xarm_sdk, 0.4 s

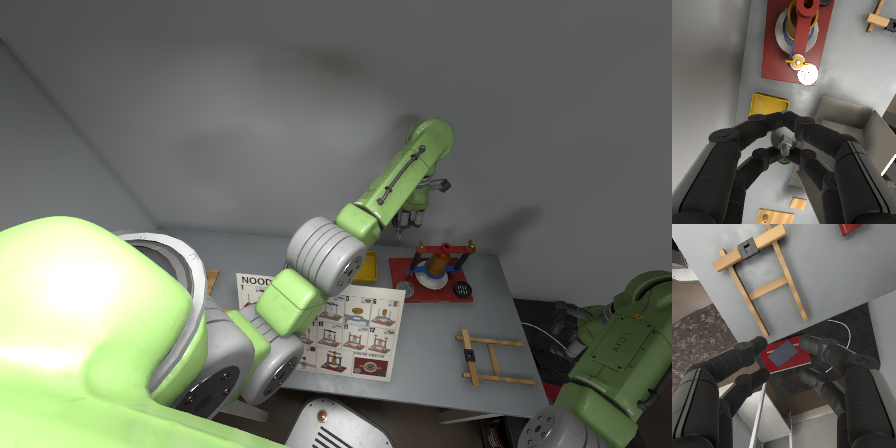R 512 -361 189, 0 0 -100, 100 -2 0, 31, tips 18 -24 147, 18 23 147, -18 23 147, -18 -23 146. L 584 89 309, -1 1 -100, -82 -58 0, 0, tips 20 4 145, 18 -6 145, -18 -5 145, -18 6 145. Base. Head 28 50. Camera 103 35 847, 56 30 -77, 47 -88 0
right.set_servo_cartesian([511.9, -360.7, 189.2, -179.9, 0.0, 89.1])
right.set_gripper_position(206)
right.move_thumb(18.4, -23.6, 146.7)
right.move_index(18.4, 23.1, 146.6)
right.move_middle(-18.4, 23.2, 146.5)
right.move_ring(-18.4, -23.3, 146.4)
left.set_servo_cartesian([584.1, 88.7, 308.7, 180.0, 0.6, -54.7])
left.set_gripper_position(0)
left.move_thumb(19.6, 4.5, 144.9)
left.move_index(18.4, -5.9, 145.3)
left.move_middle(-18.4, -4.6, 144.8)
left.move_ring(-18.4, 5.9, 145.2)
base.move(0.0, 0.0, 0.0)
head.move(27.9, 50.2)

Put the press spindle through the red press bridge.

right.set_servo_cartesian([511.7, -361.1, 189.1, -180.0, -0.1, 89.1])
right.set_gripper_position(208)
right.move_index(18.4, 23.9, 146.5)
right.move_middle(-18.4, 23.5, 146.4)
right.move_ring(-18.4, -23.8, 146.3)
left.set_servo_cartesian([628.8, -11.7, 324.4, 180.0, 0.0, -42.2])
left.move_thumb(18.6, -10.3, 136.7)
left.move_index(18.4, 17.3, 132.0)
left.move_middle(-18.4, 17.5, 132.7)
left.move_ring(-18.4, -17.0, 132.0)
head.move(27.8, 50.1)
